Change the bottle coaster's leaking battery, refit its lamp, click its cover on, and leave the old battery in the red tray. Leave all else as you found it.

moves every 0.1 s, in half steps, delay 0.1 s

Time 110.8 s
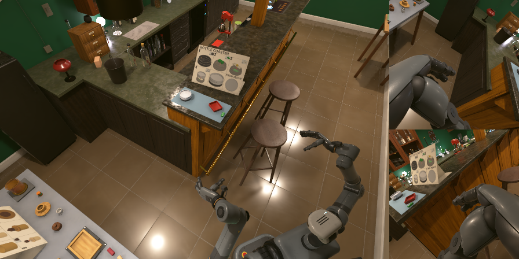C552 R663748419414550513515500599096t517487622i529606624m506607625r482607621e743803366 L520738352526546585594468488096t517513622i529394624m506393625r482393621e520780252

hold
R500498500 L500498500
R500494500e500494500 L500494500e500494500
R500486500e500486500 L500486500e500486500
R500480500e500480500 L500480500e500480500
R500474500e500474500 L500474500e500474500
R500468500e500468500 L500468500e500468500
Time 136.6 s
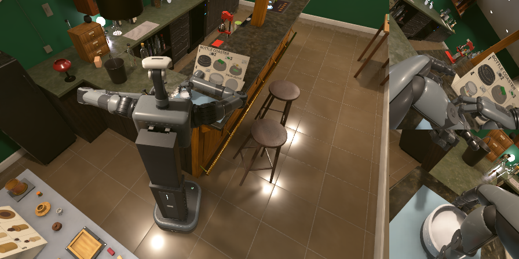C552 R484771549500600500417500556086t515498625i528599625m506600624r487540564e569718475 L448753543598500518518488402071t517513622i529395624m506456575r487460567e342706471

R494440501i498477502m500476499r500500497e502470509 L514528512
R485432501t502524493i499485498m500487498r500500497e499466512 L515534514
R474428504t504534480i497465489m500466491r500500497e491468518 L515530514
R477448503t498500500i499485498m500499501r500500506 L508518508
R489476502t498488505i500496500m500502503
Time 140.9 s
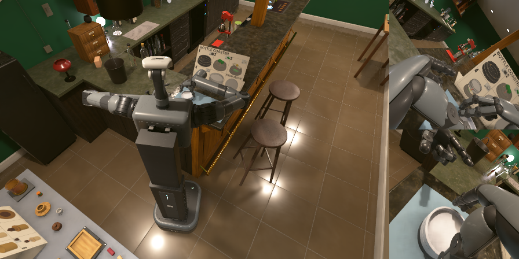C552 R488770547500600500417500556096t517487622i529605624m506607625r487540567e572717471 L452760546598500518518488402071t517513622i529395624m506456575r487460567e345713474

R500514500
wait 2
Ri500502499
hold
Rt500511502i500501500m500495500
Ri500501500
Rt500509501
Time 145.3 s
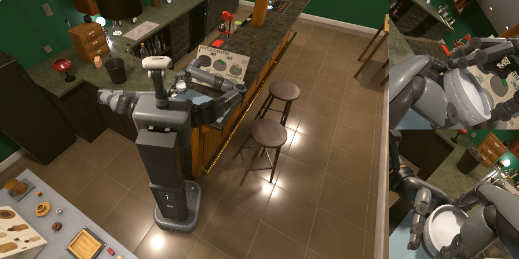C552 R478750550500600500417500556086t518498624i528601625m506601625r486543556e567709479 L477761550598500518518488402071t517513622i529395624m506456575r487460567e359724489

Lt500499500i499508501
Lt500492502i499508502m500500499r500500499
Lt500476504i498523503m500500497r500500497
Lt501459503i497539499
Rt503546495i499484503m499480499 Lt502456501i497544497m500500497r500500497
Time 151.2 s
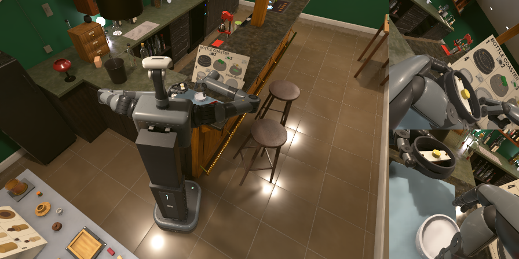C552 R513760547496600498441499581096t517492623i529604624m506604625r487542558e584707457 L477761550598500518518488402060t516505624i528404625m506455564r486457556e359724490

R479408501500492498500r500499506
R454424501500486498500r500500504
R425456504500478498500r500500503
R404486507500472498500
R395502507500470498500e453514567
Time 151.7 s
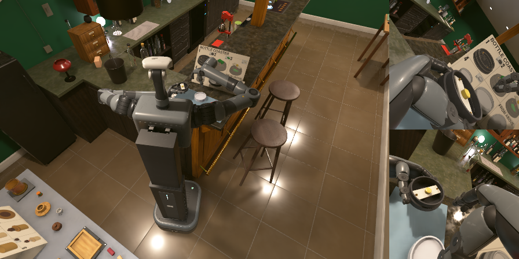C552 R501741548498600499431500573096t517489622i529604624m506605625r487540566e578704468 L478761550598500518518488402060t517506624i528404625m506455564r486457556e359724490

R398504506502470499500e449508564 Lt505457501
R417502504502476499500
R438502501502482499500
R467500500
R490500500502496500500
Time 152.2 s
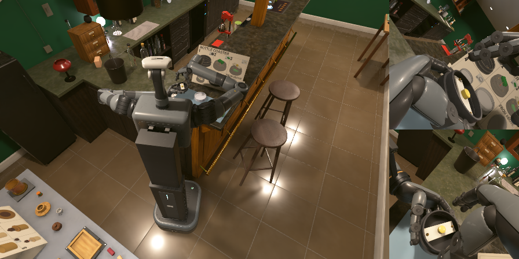C552 R479742550500600499417501556096t517489622i529604624m506605625r487540567e567706480 L477761550598500518518488402060t517506624i528404625m506455564r486457556e359724489

hold
hold
Lt504457501
hold
R500510498502500500500
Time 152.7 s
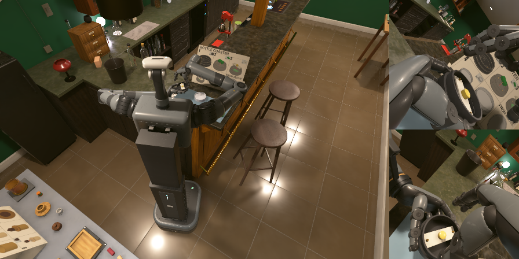C552 R479742550500600500417500555096t517489622i529604624m506605625r487540567e567706480 L477761550598500518518488402060t516506624i528404625m506455564r486457556e359724490

R504526499504500501500
R506536499504500501500
R504534499504500501500
R502528500
R500522500
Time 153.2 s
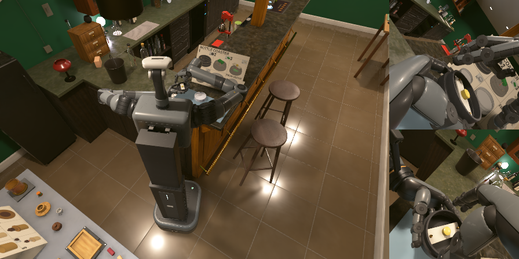C552 R479749550500600503416498555096t517489622i529604624m506605625r487540567e568709478 L477761550598501518518488402060t516506624i528404625m506455564r486457556e359724490

R498516500
hold
hold
hold
R502500500500502500500t500504501i500495501m500496500
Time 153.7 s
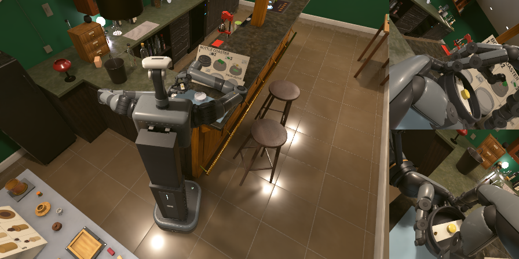C552 R479752550500600503417498555096t517489622i529604624m506605625r487540567e568711478 L477761550598500518518488402060t516506624i528404625m506455564r486457556e359724490

hold
Ri500496500m500496500
Rt500506500i500503499m500496500
R500500498m500496500
Rt500505500m500496500
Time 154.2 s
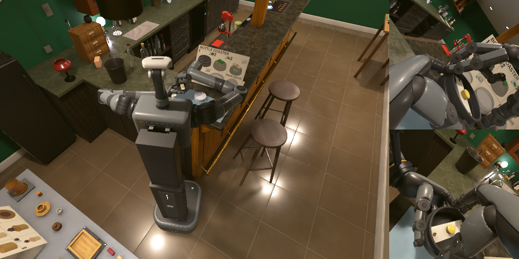C552 R479752550499600503417498556087t517496624i528599626m506600625r487540567e568711478 L477761550598501518518488402060t515506624i528404625m506455564r486457556e359724490

Rt499505500m500501500
Rt499506500m500501500
Rt500505500
Rt500501500
Rt500507501i500498501m500495500r500500499 Lt507458501i496547493
Rt501515500i500494501m500491500r500500497
Rt501520500i499491502m500489500 Lt505468503i496536498
Rr500500497 Lt501489502i499512501
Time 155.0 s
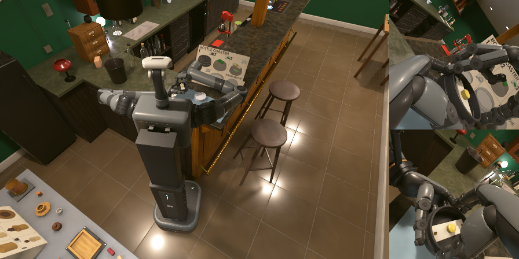C552 R479752550500600503417498556080t517503624i528599626m506599624r487540565e568711478 L477761550598501518518488402060t516506624i528404625m506455564r486457556e359724489

Rt501520499i499490501m500487500r500500497 Lt499500500i500499500
Rr500500497 Lt500501500i500499500
Rr500500497 Lt500501500i500499501
Rm500488500r500500497 Lt500501500i500499501
L498500500t501502500i501496500m500500502r500501502
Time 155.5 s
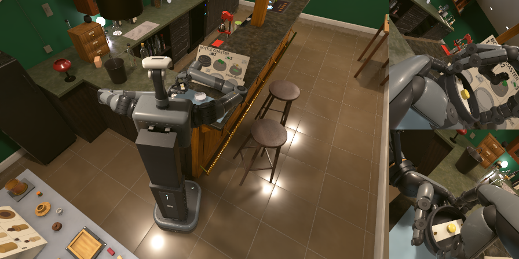C552 R479752550500600503417498556078t516504624i528598625m506599624r487540560e568711478 L477761550598500518518488402067t515511622i529399625m506455564r486457556e359724489

Rr500501498 L488504497t501502500i500495499m500501505r500501505
L476506496t502501500i500496499m500502507r500501505
L463504493m500501507r500501505
Rr500501499 L449500490i500499500m500500506r500501505
L431498487i500501500r500501505
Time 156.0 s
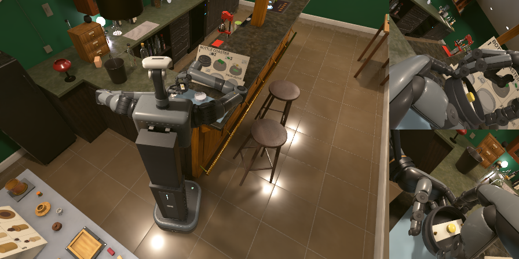C552 R479752550500600503417498556078t516503624i528598625m506598624r487541558e568711478 L473762550598501518518488402071t517513622i529394623m506457571r487459561e356723487

R502502499 L419494486e454462452
R513524499496498499500 L415486484m500500501e455452450
R523550497492498498500 L419480485e459450449
R523574497492500498500 L435482488e471460458
R519582498494502499500 L455486491e480466471
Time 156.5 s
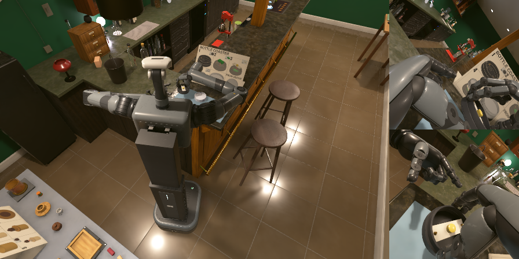C552 R482760549500600499416501555078t516503624i528598625m506598624r487542557e569714476 L450758546598501518518488402069t517513622i529399625m506456575r487460566e343710472

R511570498 L476492496
R504546501
R500530500
R500518500
R500508500
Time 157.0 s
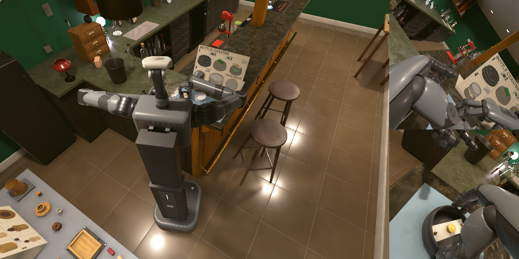C552 R484774549501600497417502556078t516503624i528598625m506598624r487542557e568719475 L445757545598500518518488402069t517513622i529399625m506456575r487460566e342708470

hold
hold
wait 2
Rt501516500i500494501m500491500r500501499 Lt500497501i500501500
Rt500505500i500498500m500497500r500501500 Lt500492502i500506500
Rt500499500i500501500m500501500r500499500 Lt500488502i499509500
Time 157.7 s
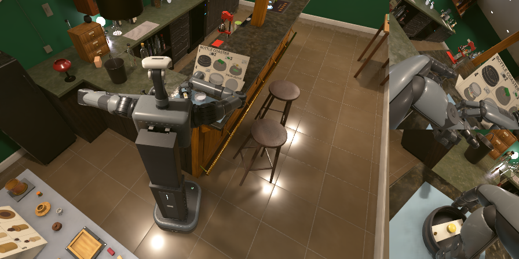C552 R484775549501600498417502556079t516503624i528598625m506599624r486542557e568719475 L445757545598500518518488402068t517513622i528400625m506456575r487460566e342708470

R500500500t500499500i500501500m500501500r500499501 Lt499490501i499508499
R500482500t500498500m500502500 Lt500490498i500508494
R502458499500498500500t500498500i500501500m500502500 Lt500490492i499509488
R511442498500496500500t500494500i501505499m500505500r500500501 Lt500489488i499511485
R526442496500492500500t500488499i501506499m500506501r500499505 Lt500489486i499510489
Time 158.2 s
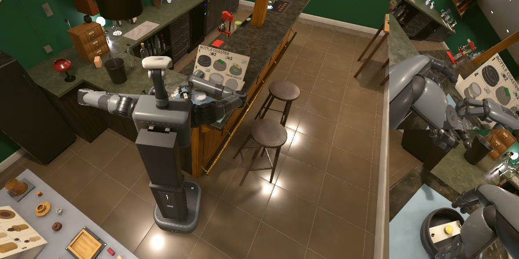C552 R485771549501600497417502555084t516500623i528600625m506601624r487542557e569717475 L445757545598500518518488402042t517495622i527416620m506456575r487460566e342708470

R553460492500480502500r500499505 Lt500489491i499510495
R581482489501470502500t501494499m500501500r500499506 Lt500490495i499510499
R595494488501464502500m500498500r500499505 Lt500490498i499505499
R597498489501464502500i500501500e529482466 Lt500491499i499505499
R595498488500464502500 Lt500501499
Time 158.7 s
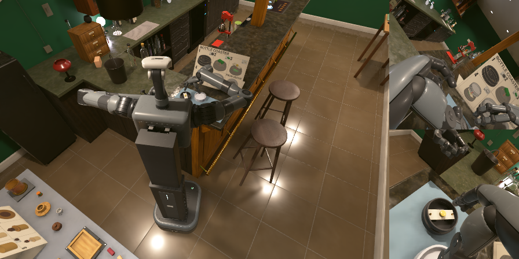C552 R500762547501600499407501537096t517489622i529604624m506606625r487540565e576712469 L445757545598500518518488402018t517479608i526431609m506456575r487460566e342708470

R592498487500464500500 Lt501496498i499509496m500500498r500500498
R577498490500470500500 Lt500501500i500502500m500500501r500500501
R559498494500478502500 Lt500498501m500500501r500500501
R534500496500488502500 Lt500499501i500498502m500500501
Lt501493498i500507498m500500498r500500499
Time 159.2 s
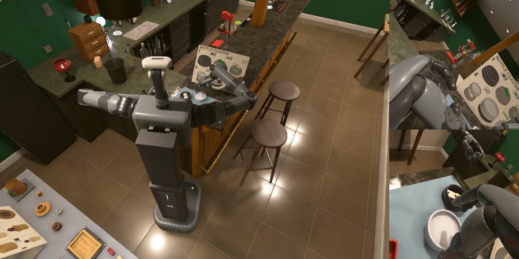C552 R523761544498600500400498509096t517489622i529605624m506605625r487540566e580709463 L445757545598500518518488402012t517474608i526436608m506456575r487460567e342708470

Lt500499500i500500501m500499500r500501500
Lt499500500i500498501m500500501r500501500
Lm500500501r500500501
Rm500493500
Rm500471495
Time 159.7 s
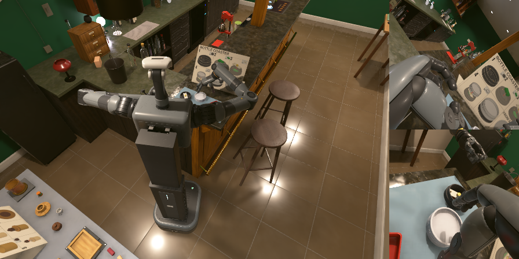C552 R523761544499600500400499508096t517489622i529605624m506605625r487540566e580709463 L445757545598500518518488402009t517472607i526436609m506456575r487460567e342708470

Rt500499500m500448476
Rm500450460
Rt500499500m500470458
hold
hold
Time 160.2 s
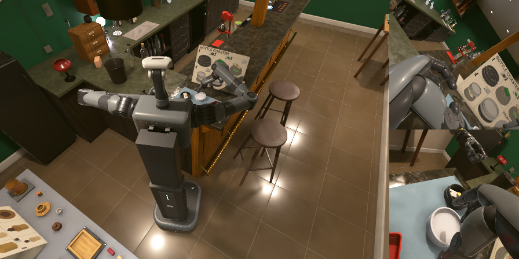C552 R523761544499600500400499508071t517488622i529605624m506545582r487540566e580709463 L445757545598500518518488402010t517472607i526436609m506456575r487460567e342708470

Rm500500496
hold
Rm500500499 L502498499
L515498497503508503500
L536496496508518510500
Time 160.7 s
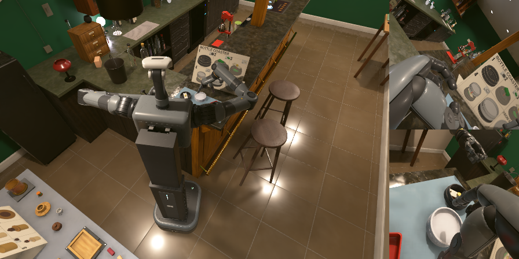C552 R523761544499600500400499508071t517487622i529605624m506544575r487540566e580709463 L447757544599501516516489402010t517472607i526436609m506456575r487460567e342708470

L557494493514528518500
L575496489521538526500
L588498484527546533500
L593502481531552541500
L591510481538556548500
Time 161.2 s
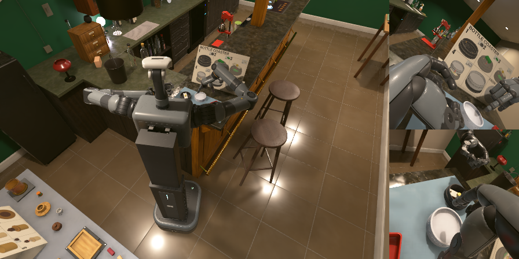C552 R523761544499600500400499508071t517487622i529605624m506544575r487540566e580709463 L467757540595526482479509403010t517472607i526436609m506456575r487460567e348713480

L582516483544556556500e547512561
L570520492549554559500e553506562
L554522505550550564500e557498563
L541516518550544564500e558492559
L528510529551536562500e557488553
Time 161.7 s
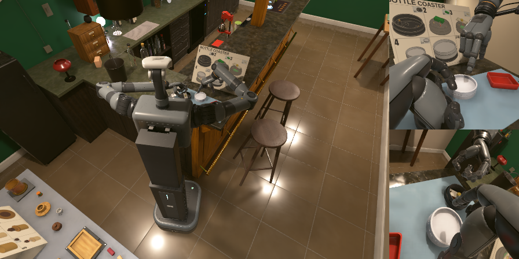C552 R523761544499600500400499508071t517487622i529605624m506544575r487540566e580709463 L483764539550581469428519433010t517472607i526436609m506456575r487460567e363714497

L518500535548528555500e557484547
L511492538543522550500e552484539
L506486536537516542500e544484531
L501484529527510531500e536488523
L500486518518506521500
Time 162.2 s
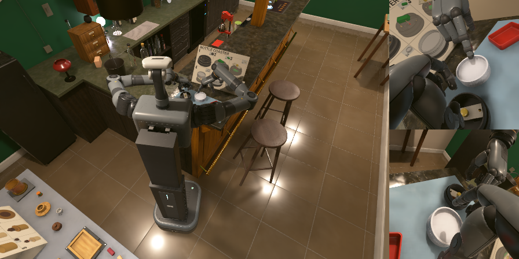C552 R523761544499600500400499508071t517487622i529605624m506544575r487540566e580709463 L485764549510599495412506453010t517472607i526436609m506456575r487460567e374711506

L500492510510502511500
hold
hold
hold
hold
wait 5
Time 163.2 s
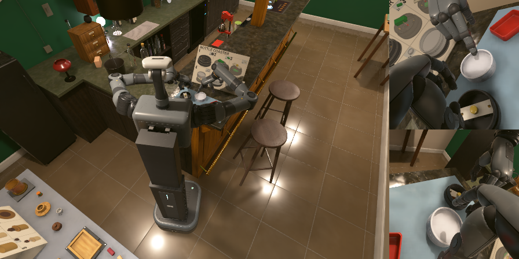C552 R523761544499600500400499508071t517487622i529605624m506544575r487540566e580709463 L484762551503600501411503455010t517472607i526436609m506456575r487460567e377709507

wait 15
L499524498
L497550495500502498500
L498560493
R500500500 L497552495
L497538497
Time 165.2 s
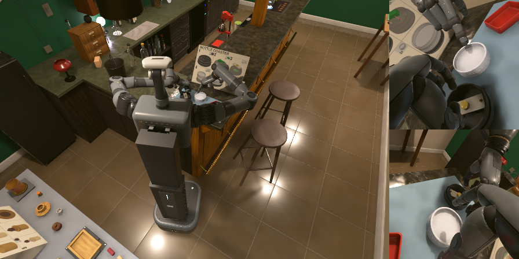C552 R523761544499600500400499508071t517487622i529605624m506544575r487540566e580709463 L484773550503600501410503456010t517472607i526436609m506456575r487460567e377715506

L500524500
L500518498
L500516498
L500510500
hold
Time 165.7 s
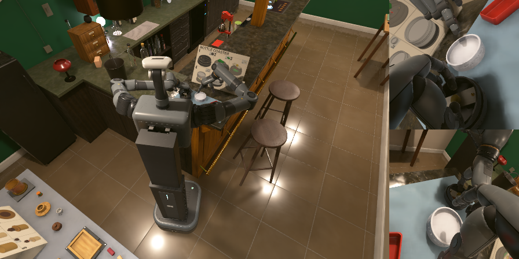C552 R524761544499600500400499508071t517487622i529605624m506544575r487540566e580709463 L484778549504600501410504456010t517472607i526436609m506456575r487460567e377717506

hold
Rt500508501i500494501 Lt501498501i500502500
Rt500513501i499488501 Lt501495500i500505500
Rt500516501i499485501
Rt500514500i499488500 Li499505500
Rt500514500i499488500 Lt500503500i500505500
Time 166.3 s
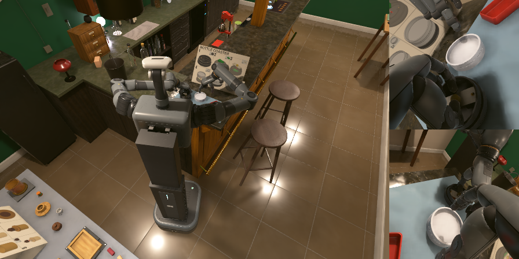C552 R523761544499600500400499508049t517502623i528591625m506544575r487540566e580709463 L484778549503600501410503456004t517469608i525440609m506456575r487460567e378717506

Rt500513500i499489500 Lt500503500i500505500
Rt500512500i499488500 Li500505500
Rt500510500i499488500 Lt500499500i500501499r500500499
Rt500508500i500495500 Lt501496499i500502498m500500497r500500497
Ri500494500
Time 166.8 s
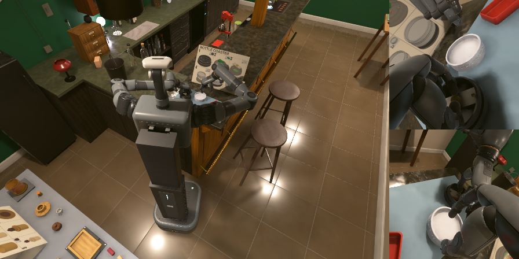C552 R524761544499600500400499508021t517521623i526572625m506544575r487540566e580709463 L484778550503600501410503456004t517470607i525444609m506456574r487460566e378717506

Rt500499500i500495499m500500499 L498496500t501495499i500504498m500500497r500500497
Rt500499500i500497500m500499500 L500490500m500500497r500500497
Rt499500500i500498500m500499500 L502486500t500496499m500500497r500500497
Rt500505499i500495499m500500498r500500499 L500484500m500500497r500500497
Rt500501500i500499500m500501500r500500501 L500474500
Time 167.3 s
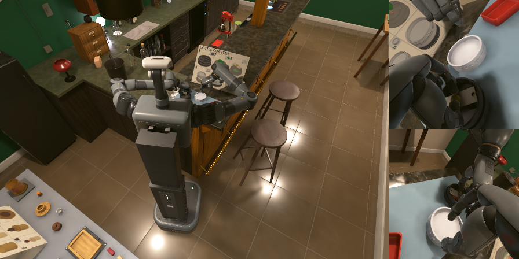C552 R524761544499600500400499508018t517522623i525568625m506543575r487540566e580709463 L484776550503600501410503456003t517470608i525444609m506456570r487460562e377717506

R496500499t500501500i500502500 L496460499m500500497r500499498
R479504503r500500501 L484444500
R455506506m500500501 L465440500
R430510510 L436462501500502500500m500499498r500499498
R415512512500498498500e470510538 L411492503e435466464
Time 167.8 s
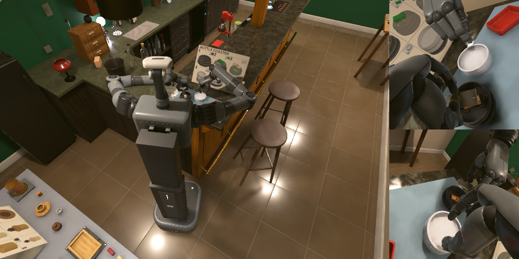C552 R515763545498600500400498508017t517524623i526569625m506544575r487540567e577711467 L477764550503600501410504456003t517470608i525444609m506456566r487459559e370709503

R406512512e464510545 L398510504498502500500
R406512514500500500500e463512541 L398512504
R410514513 L403512503500504500500
R417512511 L409512503
R432510508 L423510502
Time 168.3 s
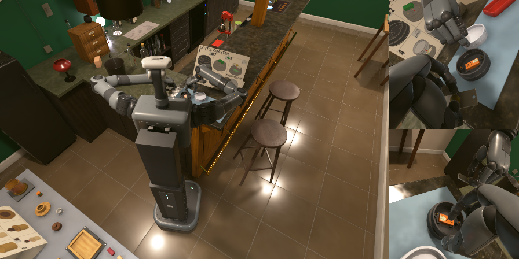C552 R491766549499600499400499507017t517524623i526569625m506544575r487540567e567715478 L450767551504600501409504458004t517470608i525444609m506455565r487458558e354701490

R451506507 L444506501
R474502504 L471502501
R494502501
L502500500
hold
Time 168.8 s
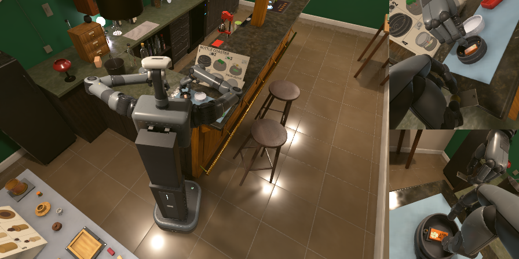C552 R484767550499600500400499507017t517524623i526569625m506544575r487540567e563716481 L442767551504600501409504458004t517470608i525444609m506455565r487458558e351699486

hold
hold
R498518500500498500500
R500538500500496500500 Lt502495498
R502540500
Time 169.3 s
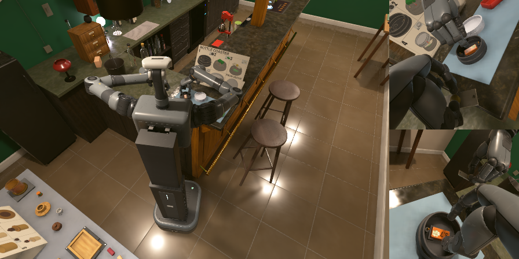C552 R484770550499600500400499506017t517524623i526569625m506544575r487540567e563717481 L442767551504600501409504458004t517470608i525444609m506455565r487458558e351699486

R502530500
R500526500
R500524498
R500514498
hold
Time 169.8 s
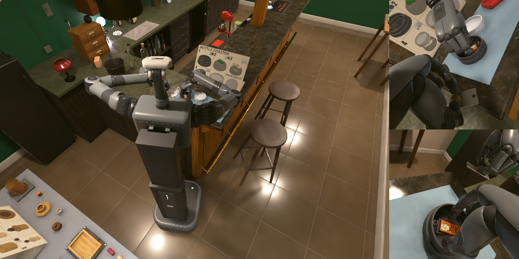C552 R484778550499600500400499506016t517524623i526569625m506544575r487540567e561721481 L442767551504600501409504458004t517470608i525444609m506455565r487458558e351699486

R500502500
hold
Rt500502500i500498500
Rt500504500i499496500
hold
Rt500504500i500496500
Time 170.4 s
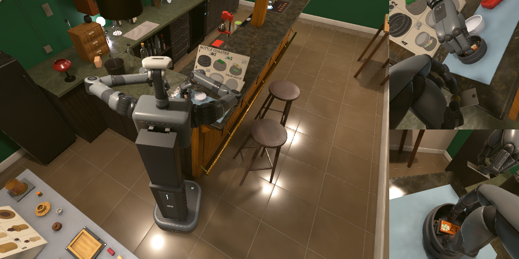C552 R484778550499600500400499506011t517527623i525566625m506544575r487540567e561721481 L442768551504600501409504458004t517470608i525444609m506455565r487458558e351699486

Ri500496500
Rt500503500i500496500
Rt500503500i500495500
Rt500501500i500498500
Rt501504499i500495498m500500498r500500498
R500494500t501508497i499491496m500500497r500500497
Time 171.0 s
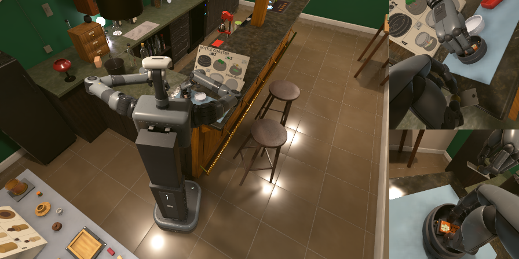C552 R484778550499600500400499506007t517530623i525562625m506544575r487540567e561721481 L442767551504600501409504458004t517470608i525444609m506455565r487458558e351699486

R502484500t501509497r500500497e503486503
R502474500t501510497i499491497m500500497r500500497
R504466499m500500497r500500497
R517454490500502500500m500500497r500500497
R538448480500506500500m500500497r500500497
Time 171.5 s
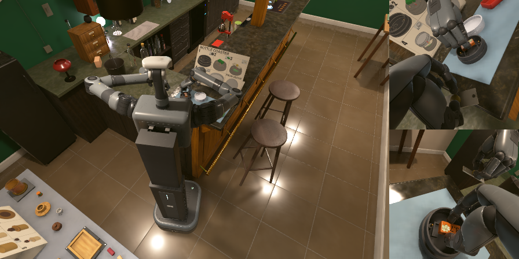C552 R485772550499600500400499506006t516531623i525561624m506544570r487540562e562718481 L442768551504600501409504458004t517470608i525444609m506455565r487458558e351699486

R563466468500512500500
R584490459500514500500m500500497r500501497
R593500455500514500500e565476425
R593500455498514500500t503509498m500500497
R591500456498516500500m500500497r500501499
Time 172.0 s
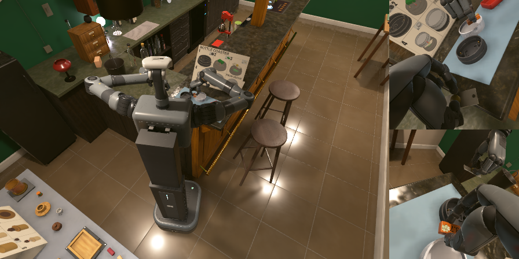C552 R507766539499600501402499519006t516531623i525561624m506544566r487541558e580711463 L442767551504600501409504458004t517470608i525444609m506455565r487458558e351699486

R591502456498516500500
R591502456498514500500
R591500454498514500500m500501499r500501499
R591500456500516500500
R586504459500514500500
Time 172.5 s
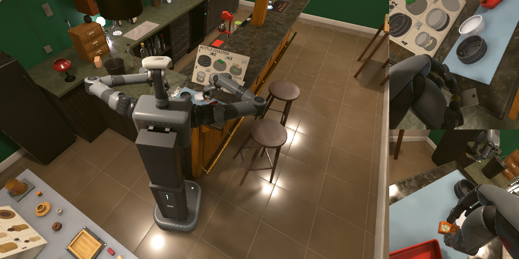C552 R532766527499600501406499533006t516531623i525561624m506545563r486542557e589701441 L442768551504600501409504458004t517470608i525444609m506455565r487458558e351699486

R565514469498510500500
R542520479498506500500
R520514493
hold
hold
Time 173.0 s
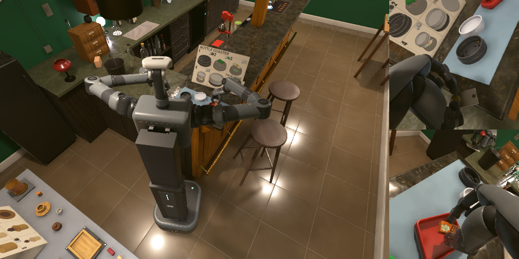C552 R542769522499600500407499538006t516531623i525561624m506545563r486543556e590697434 L442768551504600501409504458004t517470608i525444609m506455565r487458558e351699486

hold
R499518498
R499534498e499510506
R499536498e500510508
R500528502
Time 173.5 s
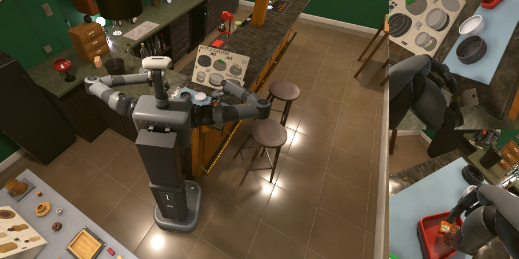C552 R542774522500600500407500538006t516531623i525561624m506545563r486543556e590698435 L442767551504600501409504458004t517470608i525444609m506455565r487458558e351699486

R500522500
R500516500
hold
hold
hold
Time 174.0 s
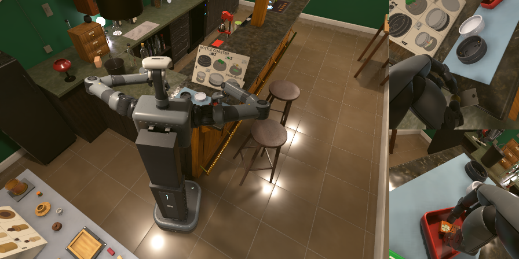C552 R542778522500600500407500538006t516531623i525561624m506545563r486543556e590700436 L442767551504600501409504458004t517470608i525444609m506455565r487458558e351699486

hold
R500500500500502500500t501505499i500495499
Rt499500500i500499500
Rt500499500i500501500
Rt500498500i500501500
Rt500498500i500502500
R500496500t500497500i500503500
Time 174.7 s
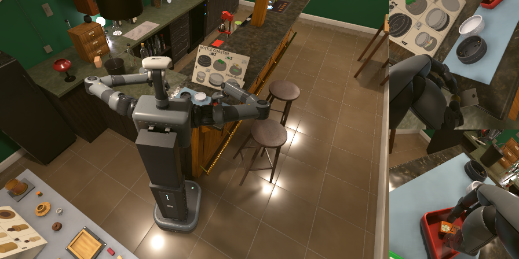C552 R542778522500600500408500538009t516529623i525563625m506545563r486543556e590700436 L442767551504600501409504458004t517470608i525444609m506455565r487458558e351699486

R500474500t500497500i500504500
R503448495t501497500m500499505r500499504
R517444473500510500500i500503500m500500506r500498506 L498500500500502500500
R531458450500522500500t501498500m500500506r500498507
R546478431500532500500i500502500m500500506r500499505 L500498498500500500500
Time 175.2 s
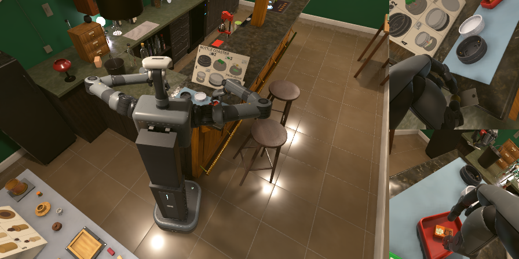C552 R543770520500600500409500541015t516525623i525567625m506544567r487541560e590694432 L442768551504600501409504459004t517470608i525444609m506455565r487458558e351699486

R551492424500534502500m500499505r500500504
R543506434500528502500m500499504r500500503
R529514456498520501500 L500500500
R515510479498510500500
R507504496m500500501
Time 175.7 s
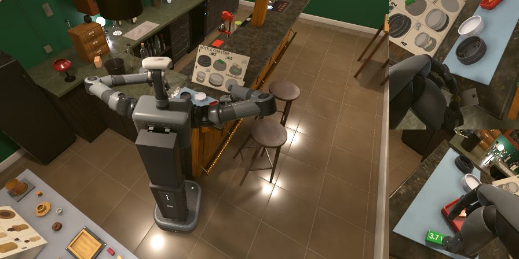C552 R554768503499600501423499563016t517524623i526569625m506544574r487540566e584671417 L442767551504600501409504459004t517470608i525444609m506455565r487458558e351699487

R500500500500500500500
R500500500
R500502498
R500520500
R500536500
